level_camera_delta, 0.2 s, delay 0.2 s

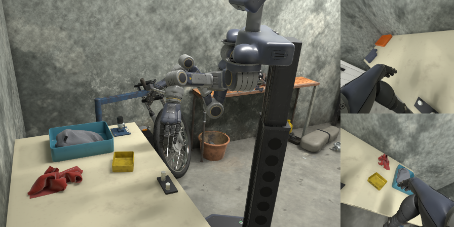R -29 545 1401, -5 99 -9, -97 -7 -22, 96, tips 15 -12 123, 21 106 124, 4 106 125, -13 107 122, -28 104 102. L -5 552 1045, -4 100 2, 13 -2 99, 96, tips 15 12 123, 21 -106 124, 4 -106 125, -13 -107 122, -28 -104 102. Base. Camera 1602, 1 39 92, 100 -3 0

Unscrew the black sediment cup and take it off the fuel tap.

R500500500500500500500 L500500500500500500500 B571433569
